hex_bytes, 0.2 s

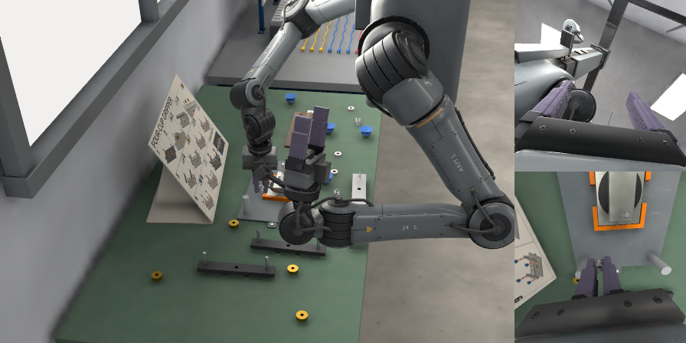R -32 1104 1543, -1 100 -1, 100 1 -8, 14. L 76 618 1075, 16 -95 28, -38 -32 -87, 94. Base. Camera 1191, -2 56 83, 100 4 0

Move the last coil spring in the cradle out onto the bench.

5DB70D7B17F2807478FF5800800800800800800000800800800
